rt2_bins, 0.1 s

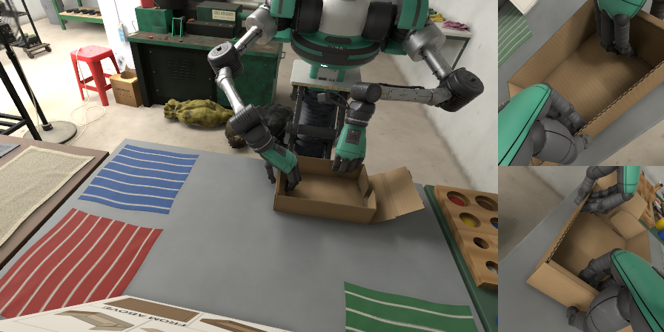R 571 -120 819, 1 1 -100, -3 100 1, 26, tips 15 29 123, 21 69 125, 4 70 125, -13 68 122, -28 68 109. L 497 33 844, -22 -2 -98, -97 8 22, 0, tips 13 -39 123, 17 -52 124, 3 -51 126, -12 -48 121, -28 -49 109. Base. Camera 1157 -123 1357, -75 -12 -65, -19 98 5

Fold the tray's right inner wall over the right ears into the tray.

0 128 128 128 128 128 128 234 129 134 125 128 125 127 128 126 127 128 127 128 128 128 128 128 128 128 128 128 128 255 128 128 128 128 128 128 128 128 128 128 128 128 128 128 128 128 128 128
